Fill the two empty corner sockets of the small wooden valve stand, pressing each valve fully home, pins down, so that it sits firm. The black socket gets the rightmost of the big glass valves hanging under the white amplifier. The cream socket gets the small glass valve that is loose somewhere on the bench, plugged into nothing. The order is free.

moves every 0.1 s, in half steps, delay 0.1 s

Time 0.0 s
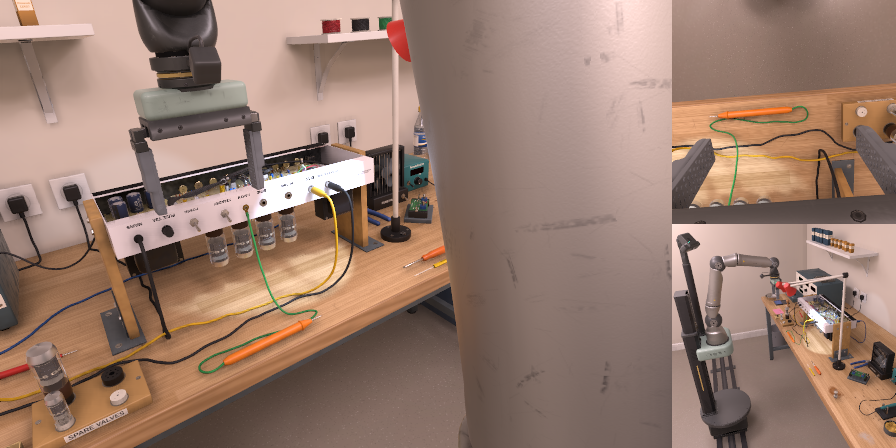C524 R460544370500600500418500443110e513477297

hold
R505506503503500501500
R513514509506500505495
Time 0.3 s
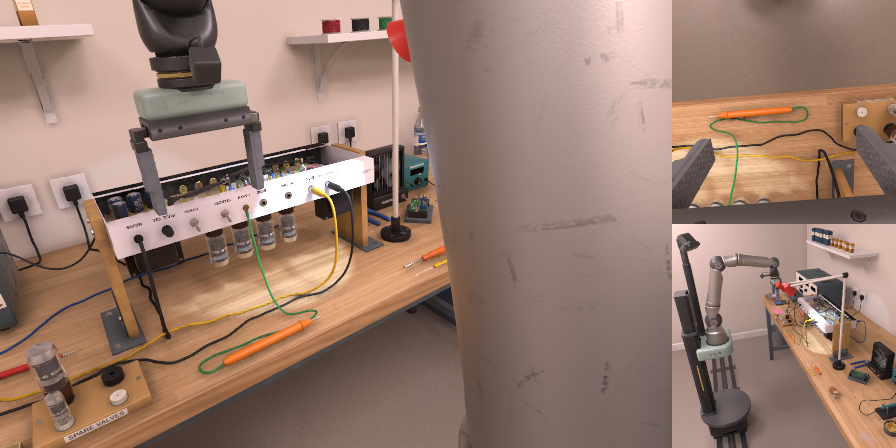C524 R460545370500600500418500443110e513477297

R529526518513500509500
R545542530519500513494
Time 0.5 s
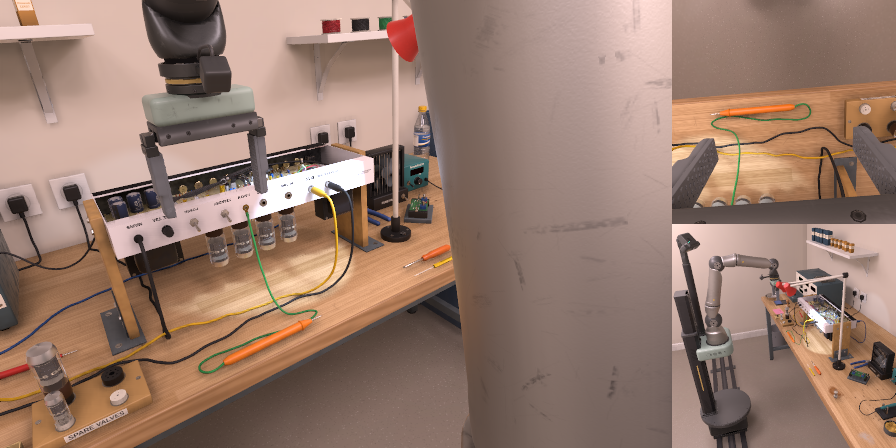C524 R461546370498600502418500443105e514477296

R560556538524500518500
R569564546529500520495
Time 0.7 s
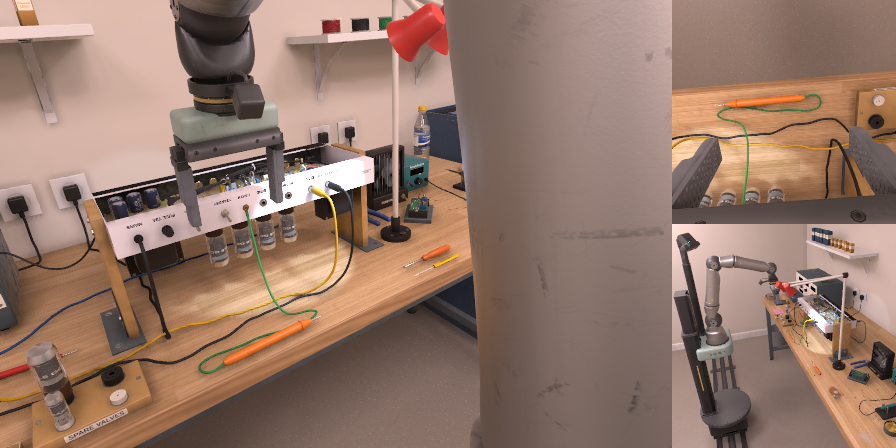C524 R468552375492599511418500443099e517476293

R574568548532500522500
R574570550532500523495
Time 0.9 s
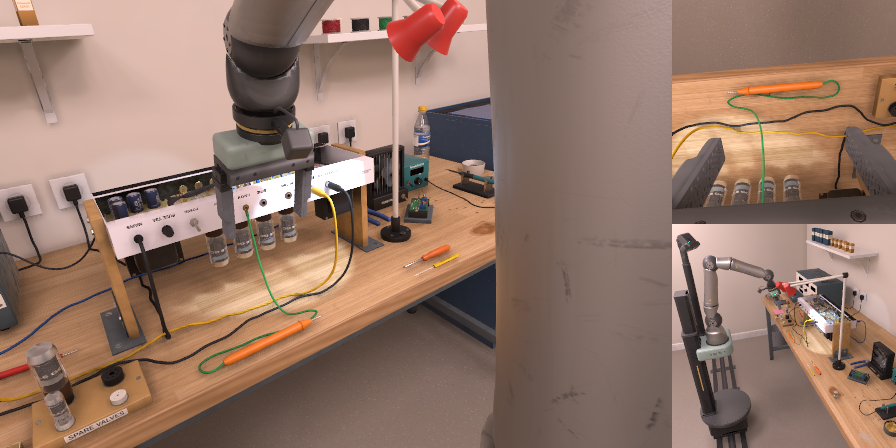C524 R476560380484596522418500443094e520475289

R569562546529500520500
R560552538526500517500
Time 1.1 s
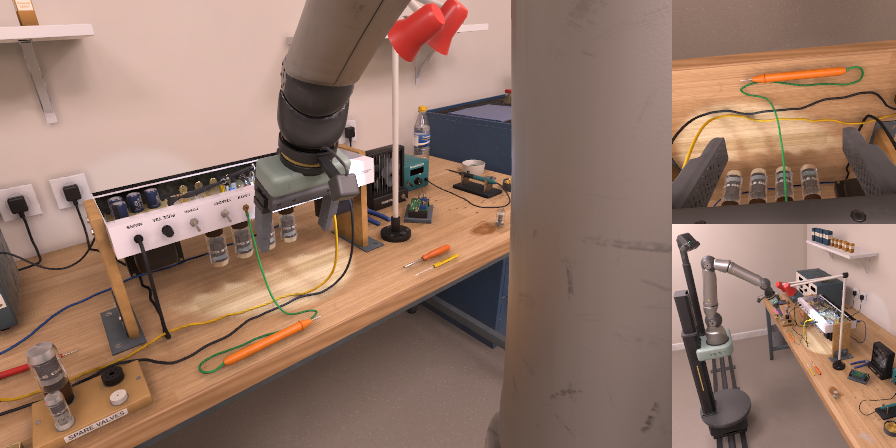C524 R484567385476591533418499443089e522475288

R552546534524500516495
R549542531521500514500
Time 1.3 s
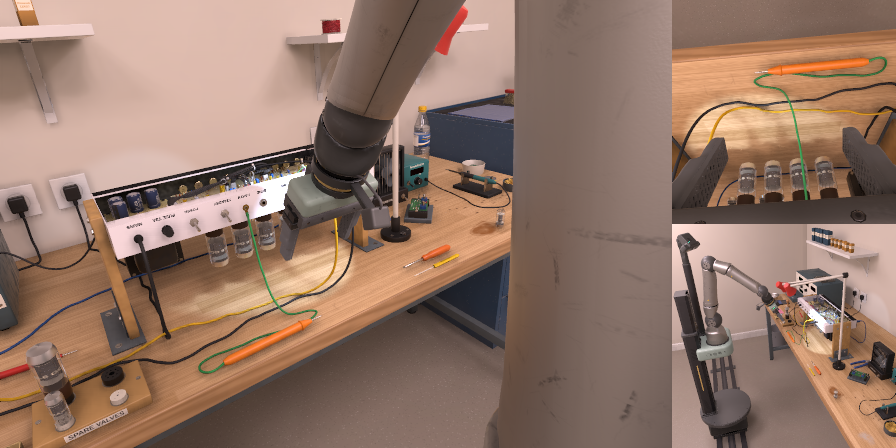C524 R490573389470586542418499443084e523475288

R544538528519500513500
R540536527518500511500
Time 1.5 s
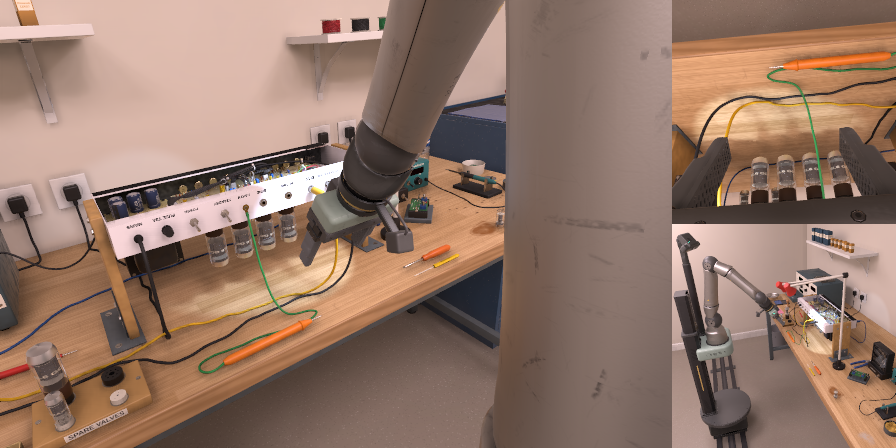C524 R495577392466581548418499443084e523475291

R540536529518500511494
R542536535521500514500
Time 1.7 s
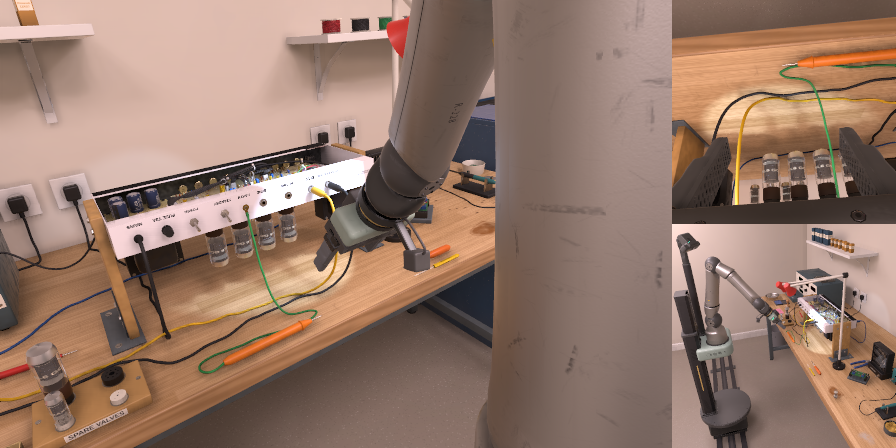C524 R500581395463576553418499443078e524476295

R548538542524500516500
R555540548526500517494
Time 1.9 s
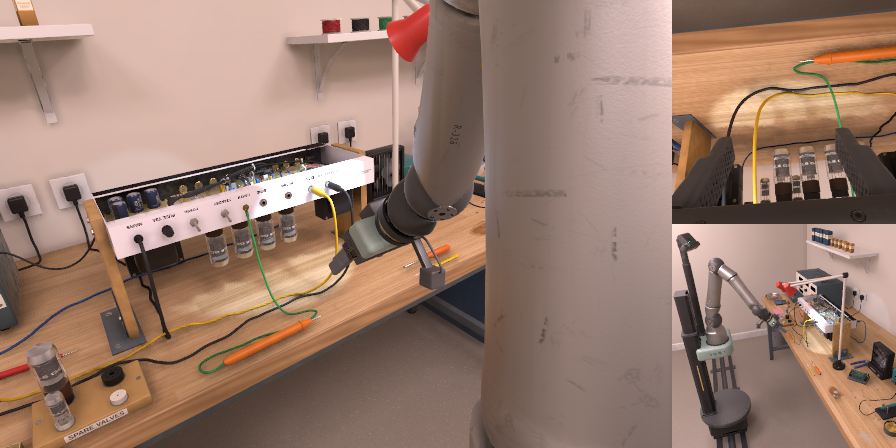C524 R505586399458569559418499443078e524478302

R562544558531500520500
R569548567536500522495
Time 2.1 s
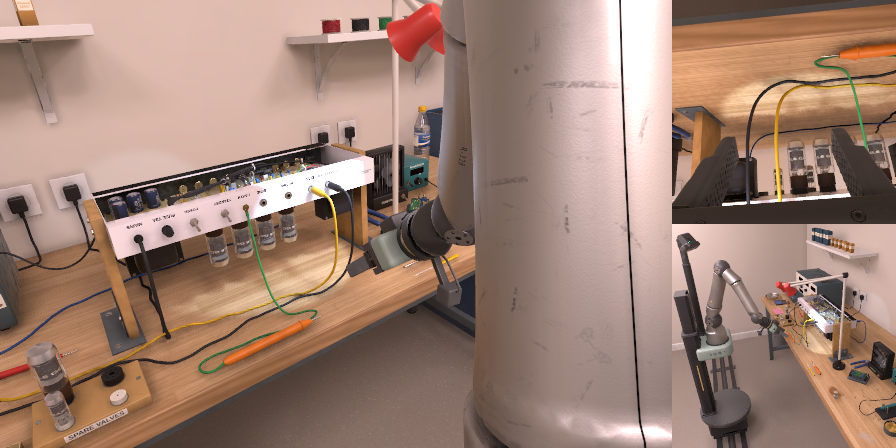C524 R511590405454560566418499443072e526481311

R574552569537500524500
R576552569537500524494
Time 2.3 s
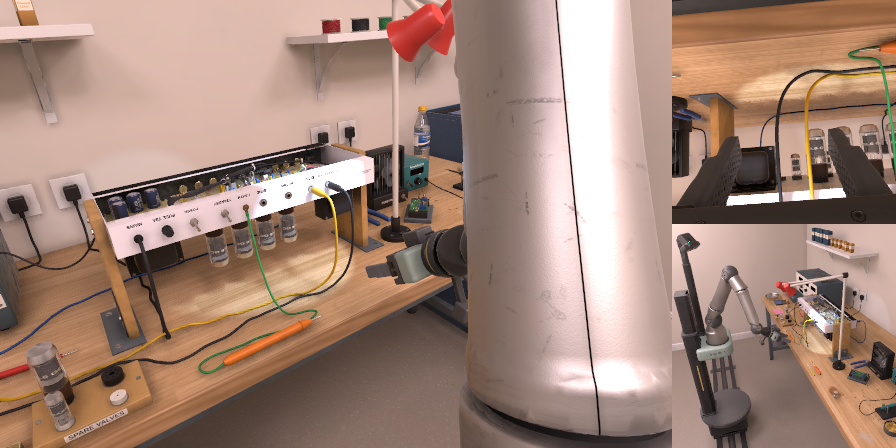C524 R519596412449546573418500443067e529487326

R575550567537500526500
R570548564535500525496
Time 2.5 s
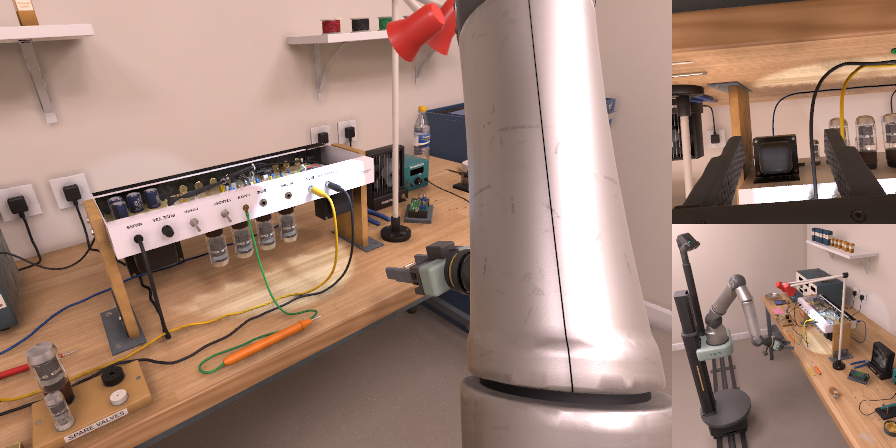C524 R527602420446531578418500443061e535498340

R563544556532502522500
R552536547527502519500
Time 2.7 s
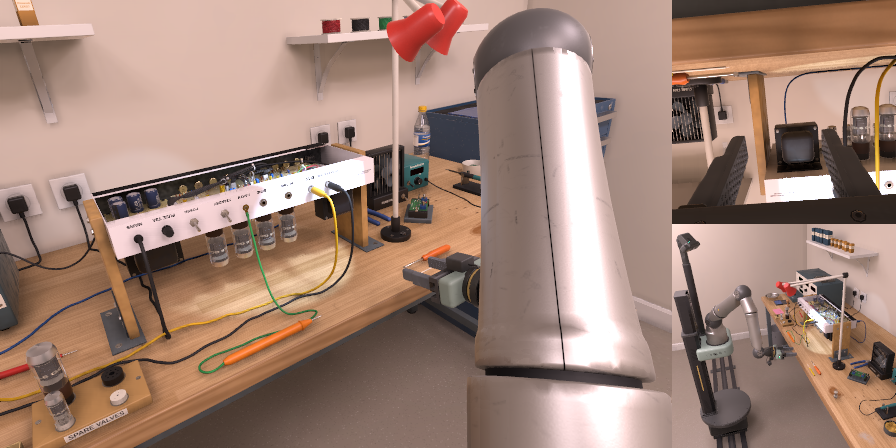C524 R535607427444516581418500443057e543511351

R537524532519500513500
R523514520511500509500
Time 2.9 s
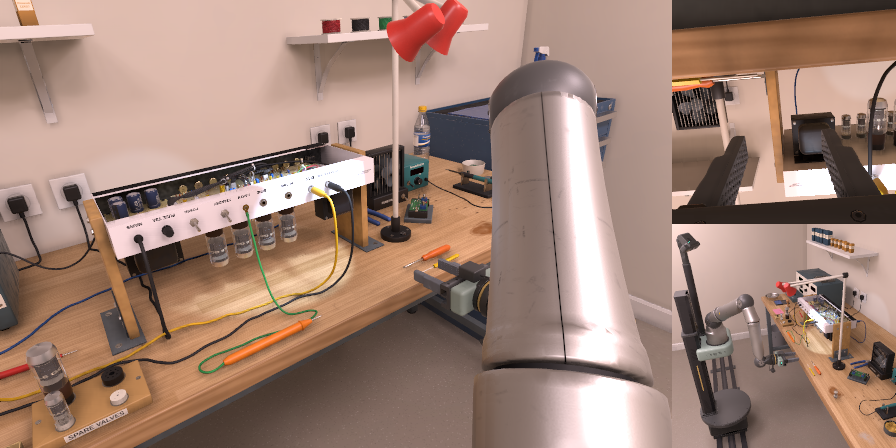C524 R541611431443505582418500443057e550522357

R509506508
R503502503501500502497
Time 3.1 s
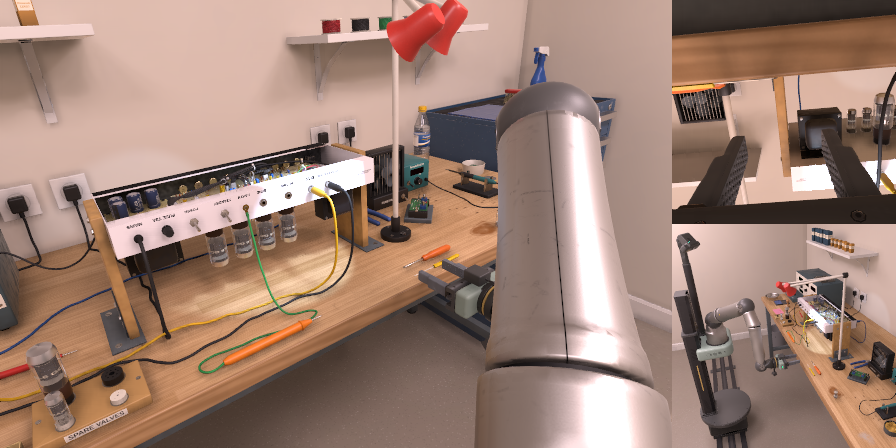C524 R543612433443500582418500443057e553528359

R498500501500500500497
hold
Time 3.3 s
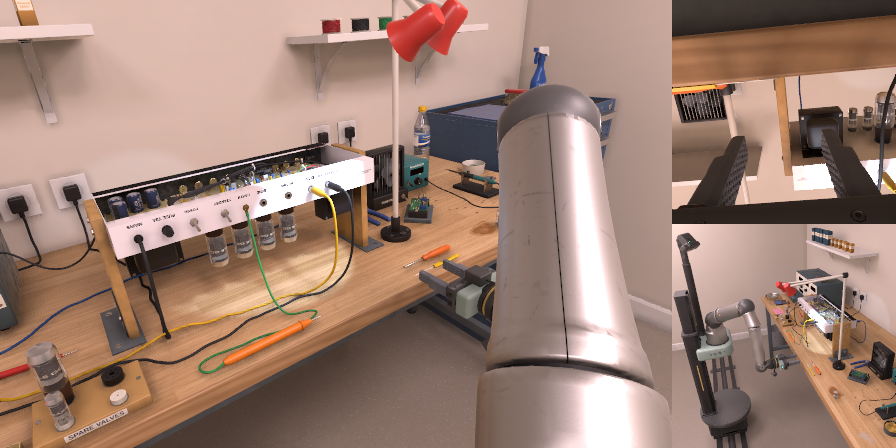C524 R543612433443500582418500443057e553528359

hold
hold
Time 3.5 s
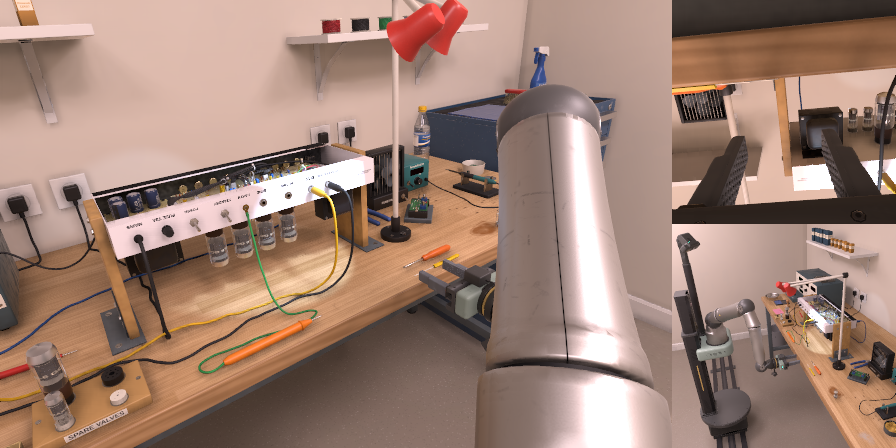C524 R543612433443500582418500443057e553528359

R500500500500500500497
hold
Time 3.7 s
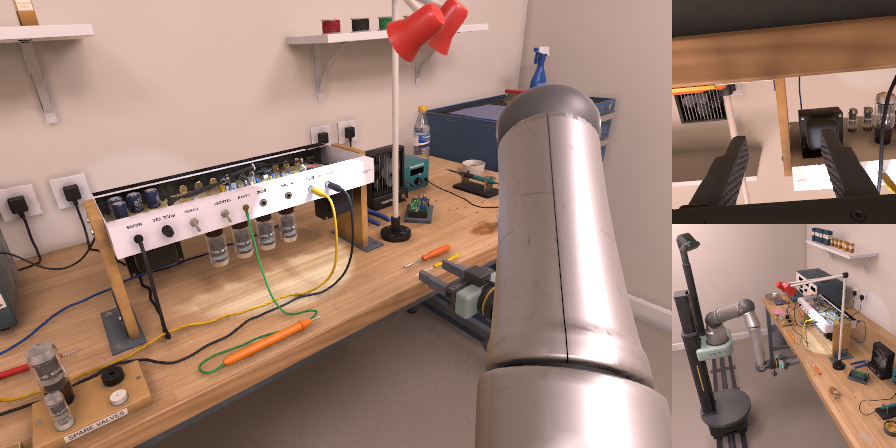C524 R543612433443500582418500443054e553528359

hold
B500499500
B500494500
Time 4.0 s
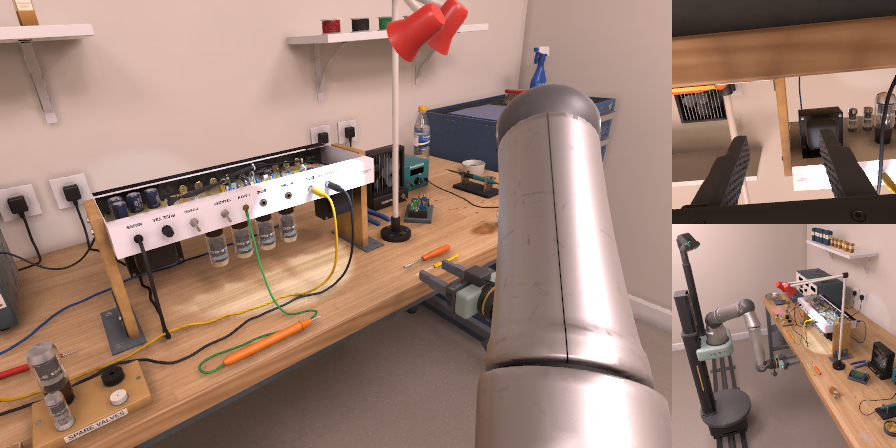C524 R543612433443500582418500443054e553528359

B500484500
B500472500
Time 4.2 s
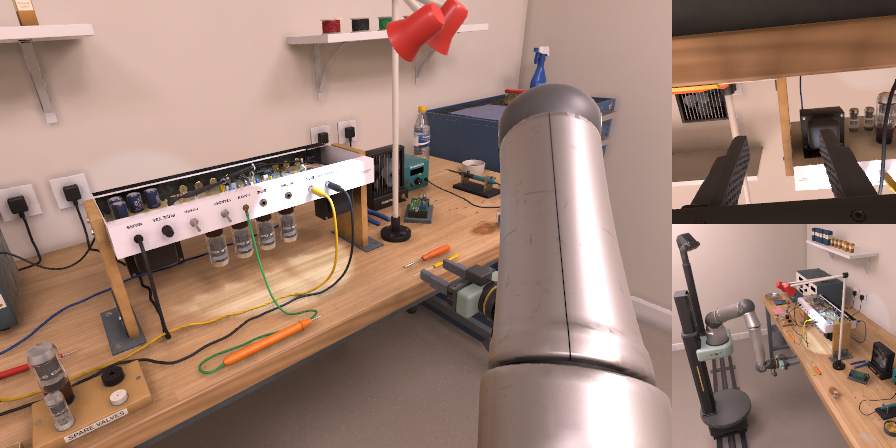C524 R544612434443500582418500443054e554528360

B500462500
B500454499
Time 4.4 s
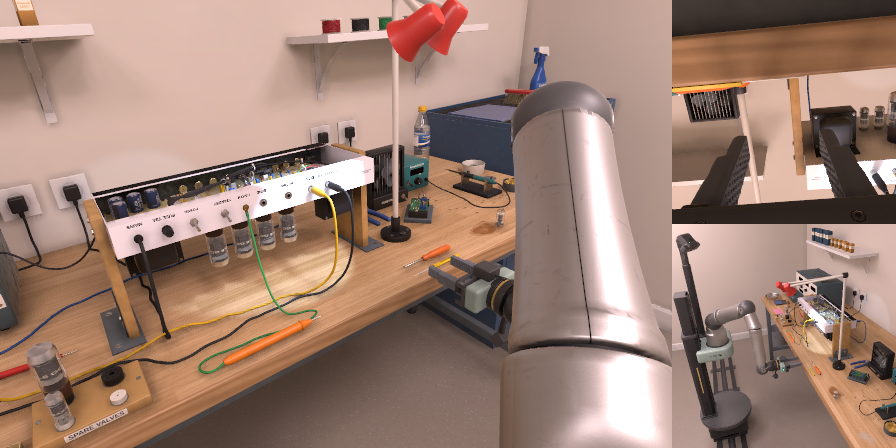C524 R548612437443500582418500443054e558528363

B500447499
B500441500
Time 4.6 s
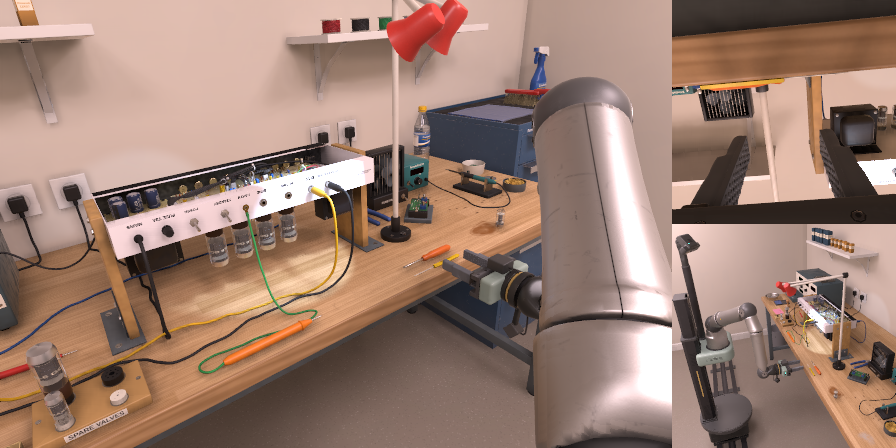C524 R559612444444500583417500444054e567528369

B500436500
B500434499
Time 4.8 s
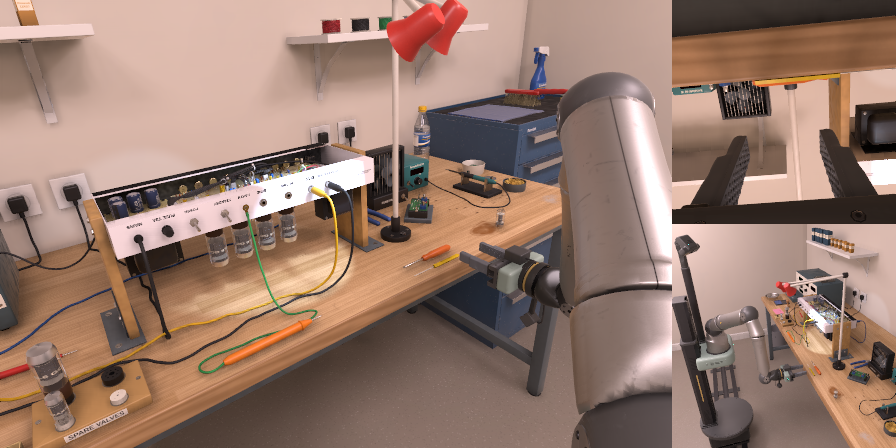C524 R570612452444500583417500444054e577528376

B500435499
B500436500
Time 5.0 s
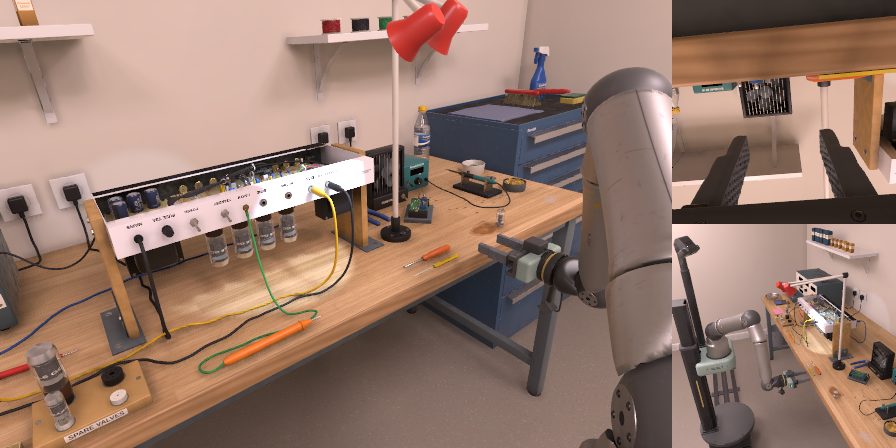C524 R583612460444500583417500444054e590528384

B500440500
B500445500
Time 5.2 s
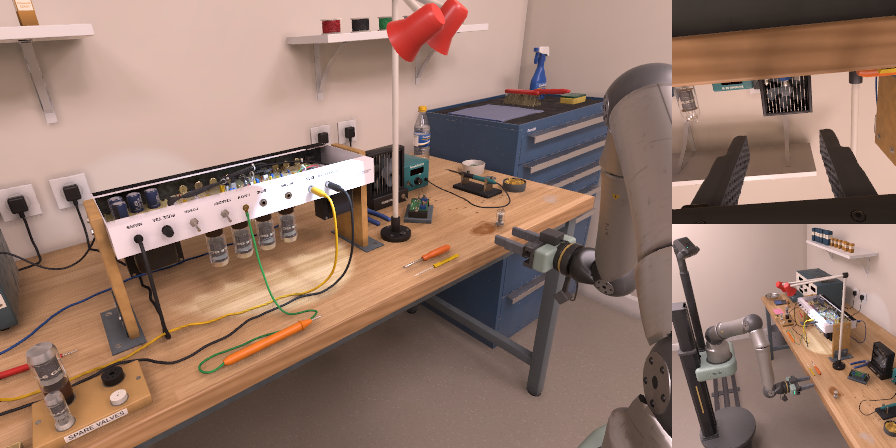C524 R591612466444500583417500444054e602528392

B501452499
B501460499
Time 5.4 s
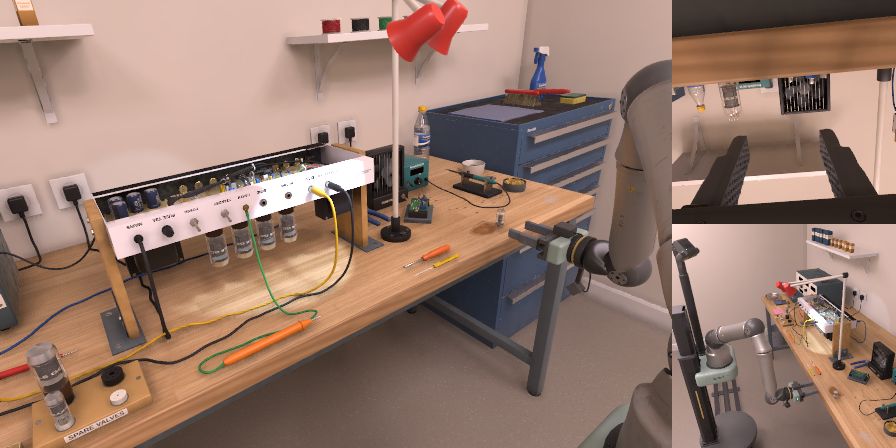C524 R604612475444500583417500444054e612528399

B500469500
B499480500
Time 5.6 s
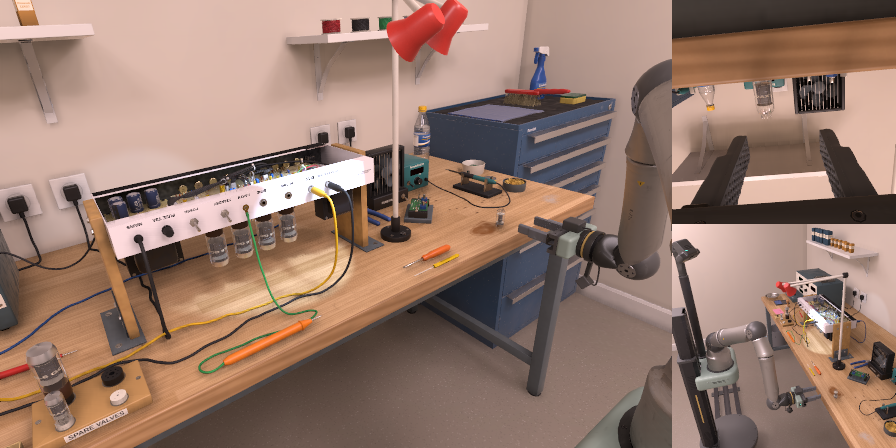C524 R611612480444500583417500444054e620528405

B500491500
R499498498
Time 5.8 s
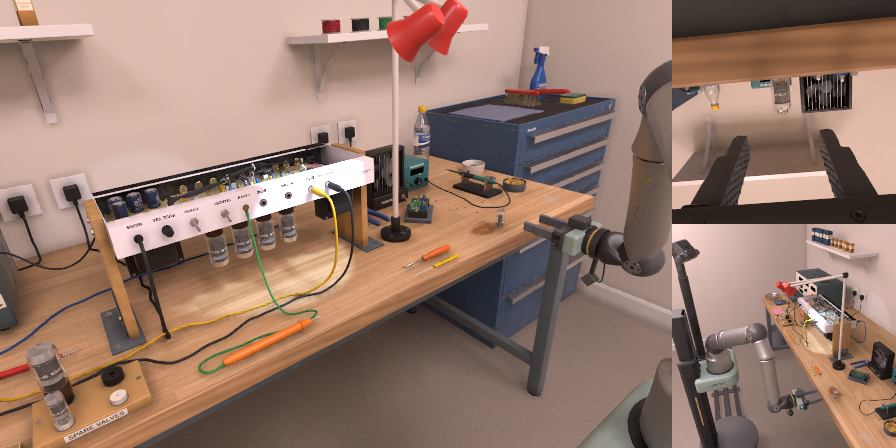C524 R614612482444500583417500444054e624528408

hold
hold
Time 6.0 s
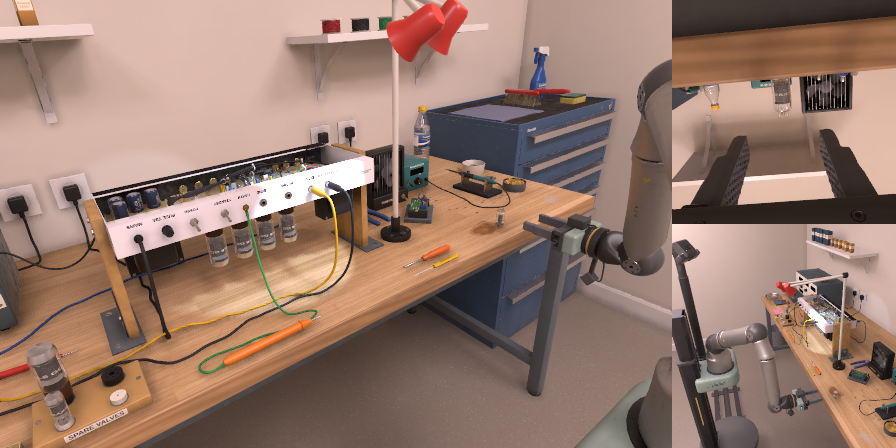C524 R614612482444500583417500444054e624528408

hold
hold
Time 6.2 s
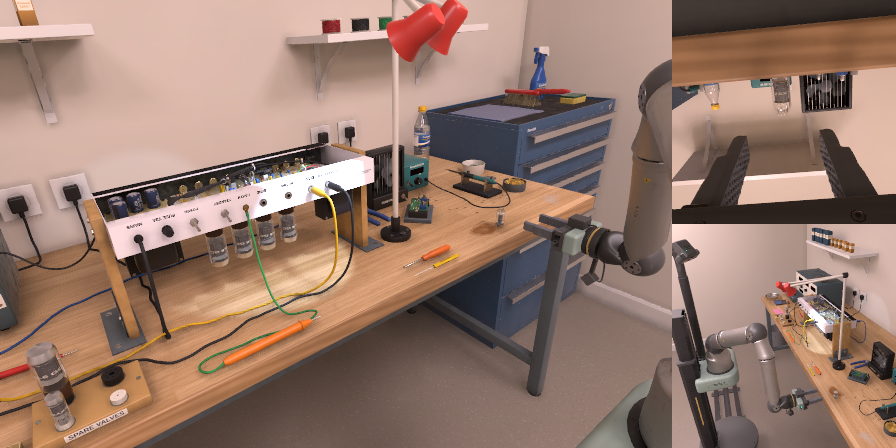C524 R614612482444500583417500444054e624528408

R491504513
R480508531500500500497
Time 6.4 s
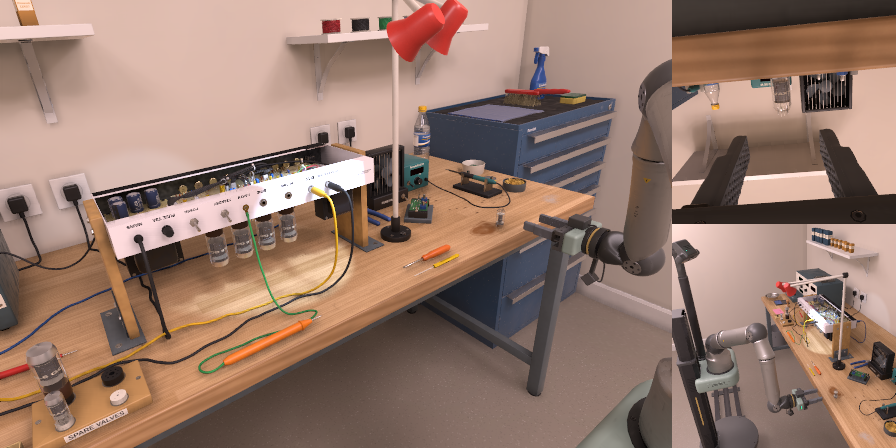C524 R614612482444500583417500444054e624528408

R469512547
R461514558500500500497
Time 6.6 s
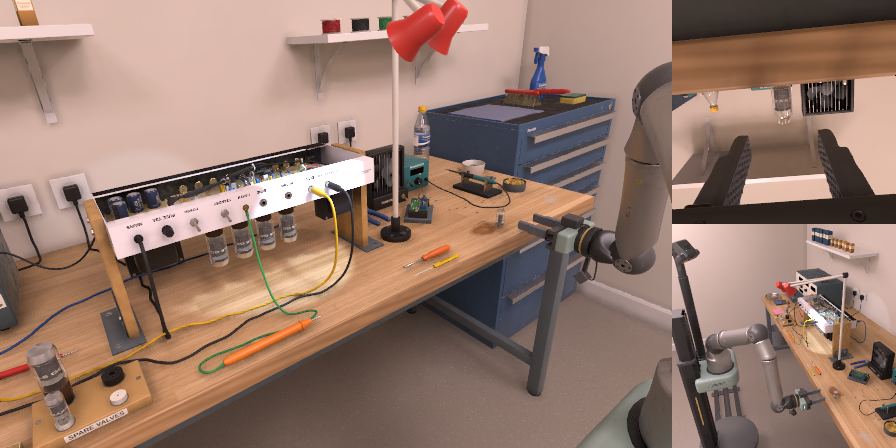C524 R611613486444500583417500444051e623530409

R461514558
R467510550
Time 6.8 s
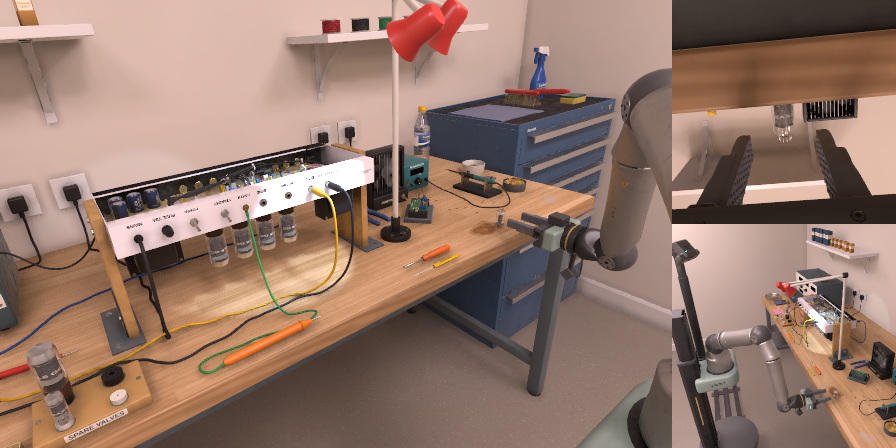C524 R606615493443500582418500443048e621533411

R471506542500500500500
R474506537500500500496
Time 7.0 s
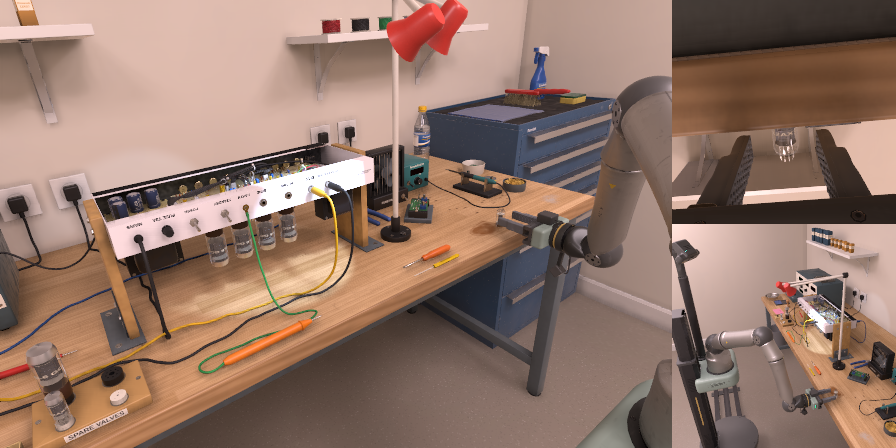C524 R603616498443500582418500443048e619535413

R481504527
R485502519
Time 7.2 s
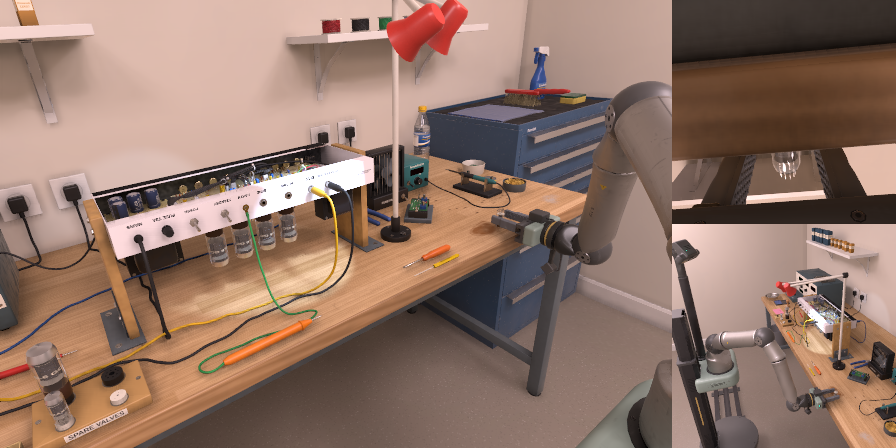C524 R601617502443500582418500443044e617537414

hold
R499500503
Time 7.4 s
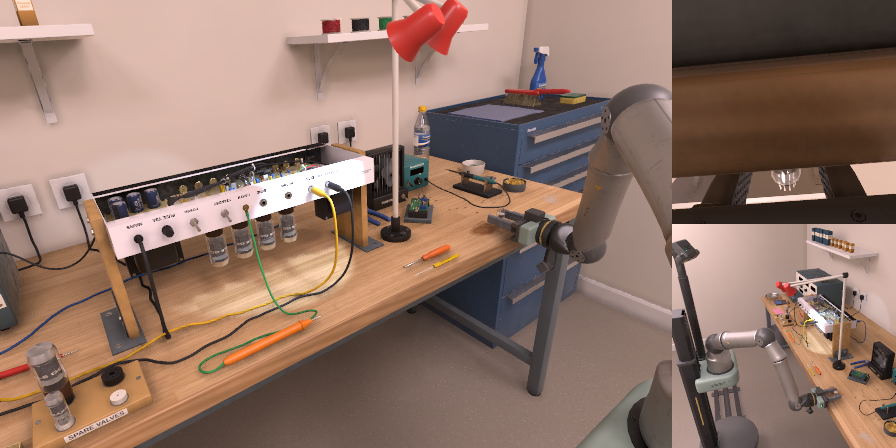C524 R599617504443500582418500443044e616538414

R502500499500500500460
R500500500500500500460
